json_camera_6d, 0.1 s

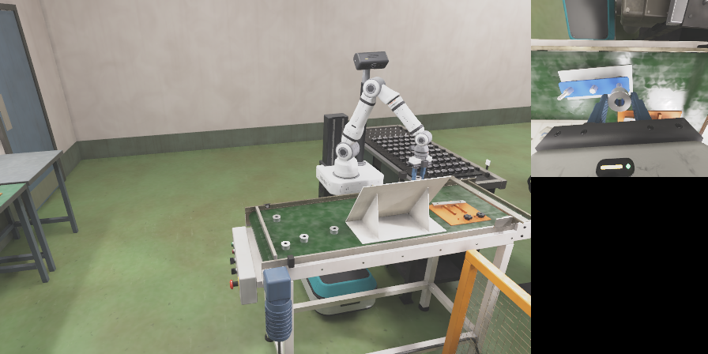R 825 5 1914, 4 91 40, 95 -16 26, 40. Base. Camera 932, -3 -91 -41
{"arm": {"position": [0.825, 0.005, 1.914], "rotation": [-0.298, -0.372, 0.879, 0.954, -0.156, 0.257], "gripper": 0.040}, "base": [0.000, 0.000, 0.000]}

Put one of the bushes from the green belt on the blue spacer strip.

{"arm": {"position": [0.825, 0.011, 1.917], "rotation": [-0.298, -0.372, 0.879, 0.954, -0.156, 0.257], "gripper": 0.027}, "base": [0.000, 0.000, 0.000]}
